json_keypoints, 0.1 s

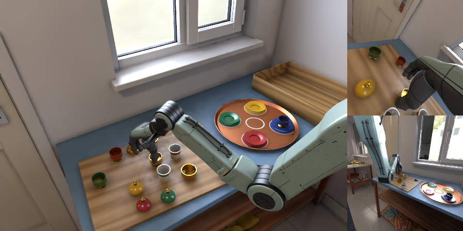R 615 252 855, 0 -1 -100, 96 26 -1, 68, tips 19 13 149, 31 100 151, 8 100 150, -13 48 80. Base. Camera -27 502 1543, 69 -41 -60, -54 -84 -4
{"arm": {"points": [615.2, 254.0, 974.8, 572.0, 240.8, 855.1, 657.3, 264.1, 854.4], "thumb": [19.2, 12.5, 148.9], "index": [31.2, 100.0, 150.5], "middle": [7.9, 100.2, 150.1], "ring": [-13.4, 48.2, 79.5]}, "base": [0.0, 0.0, 0.000]}

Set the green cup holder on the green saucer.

{"arm": {"points": [624.6, 304.4, 975.7, 582.5, 290.0, 855.7, 666.4, 318.5, 855.6], "thumb": [19.2, 12.6, 148.9], "index": [31.1, 100.2, 150.5], "middle": [7.8, 100.4, 150.1], "ring": [-13.4, 48.8, 79.6]}}
